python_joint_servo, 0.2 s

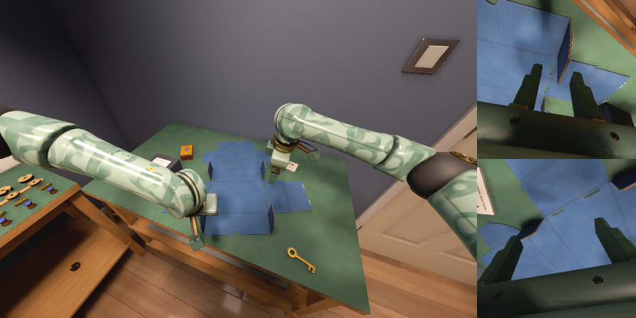R joints 85 32 -77 96 108 -111 27, 543 -135 144, 16 3 -99, -93 34 -14, 92. L joints 111 26 -120 128 86 -82 134, 413 102 97, 33 1 -94, -2 100 0, 36. Torso joints 299. Base. Camera 165 -2 541, 74 -2 -68, -2 -100 0
right.servo_j([1.487, 0.551, -1.337, 1.672, 1.878, -1.941, 0.479])
right.gripper.move(0.092)
left.servo_j([1.931, 0.460, -2.101, 2.240, 1.500, -1.438, 2.332])
left.gripper.move(0.036)
torso.move(0.299)
base.move(0.000, 0.000, 0.000)

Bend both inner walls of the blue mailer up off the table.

right.servo_j([1.458, 0.551, -1.334, 1.716, 1.803, -1.936, 0.351])
